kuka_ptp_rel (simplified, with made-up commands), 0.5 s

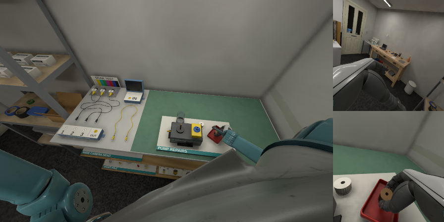R joints -21 34 -2 82 -12 -40 112, 299 -519 847, 35 9 -93, 24 -97 -1, 29, tips 15 23 124, 22 68 125, 4 67 125. L joints 31 -9 4 137 114 99 -100, 409 409 1358, 79 38 -48, 43 -90 0, 96, tips 15 12 123, 21 -106 124, 4 -106 125. Torso joints 521. Base. Head -26 51. Camera 87 -34 1573, 57 -28 -78, -44 -90 0

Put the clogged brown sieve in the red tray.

R: GRIP(35.0)
R: SET_thumb({thumb_x -1.5, thumb_y -14.1, thumb_z 2.2})
R: SET_index({index_x 0.6, index_y 10.9, index_z 1.8})
R: SET_middle({middle_x -0.2, middle_y 5.7, middle_z 1.0})
